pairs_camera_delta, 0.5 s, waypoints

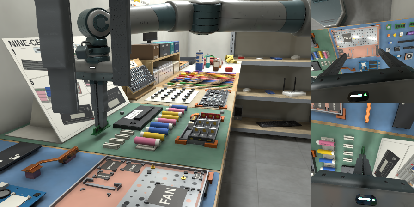R -149 50 732, 0 96 26, -95 -8 31, 3. L -68 -20 322, 1 97 26, -28 25 -93, 128. Base. Camera 277, -1 -97 -26

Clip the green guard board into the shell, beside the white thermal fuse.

R: position x=+74 y=-29 z=-10 rotation rx=-0.4 ry=-0.2 rz=-0.3 grip=-3 | L: position x=+0 y=+0 z=+0 rotation rx=+0.0 ry=+0.0 rz=+0.1 | base forward=+0 left=+0 turn_left=+0.0
